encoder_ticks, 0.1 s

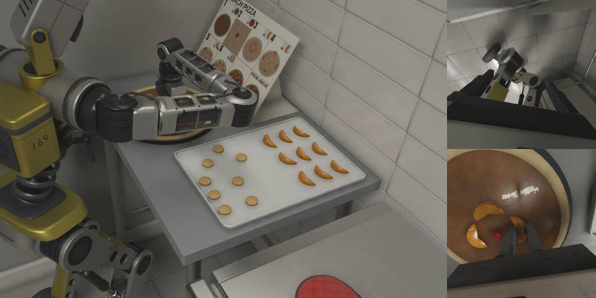R joints 81 39 -79 116 86 -98 -73, 378 -123 895, 0 -1 -100, -50 -86 0, 22. L joints -23 17 -11 132 26 -103 59, 212 164 682, -6 -23 -97, 59 -79 16, 110. Torso joints 346. Base. Camera -603 -869 1722, 68 39 -62, 52 -85 4
2974,2492,1146,3372,3029,933,1213,22,1785,2244,1921,3546,2339,879,2724,110,346,0,0,2048

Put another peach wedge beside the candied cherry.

2962,2493,1139,3374,3015,944,1213,19,1785,2244,1921,3546,2339,879,2724,110,346,0,0,2048
